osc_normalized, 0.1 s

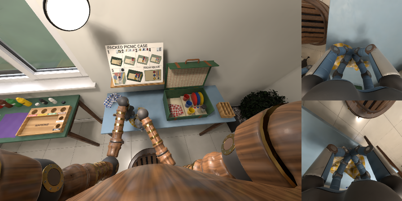R 419 26 73, 3 6 -100, 19 98 6, 4, tips 0 -13 174, 9 -3 171, -3 10 172, -11 0 173. L 524 145 83, 0 0 -100, 46 89 0, 2, tips 0 12 174, 8 1 172, 1 -10 172, -13 1 174. Base. Camera 103 -7 1005, 53 -7 -84, -13 -99 0

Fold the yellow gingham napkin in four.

[0.002, 0.000, 0.030, 0.008, 0.001, 0.008, 1.00, 0.000, 0.000, 0.000, 0.000, 0.000, 0.000, 0.000, 0.000, 0.000, 0.000, 0.000, 0.000, 0.006, 0.004, 0.028, -0.009, -0.010, 0.012, 1.00, 0.000, 0.000, 0.000, 0.000, 0.000, 0.000, 0.000, 0.000, 0.000, 0.000, 0.000, 0.000, 0.000, 0.000, 0.000]
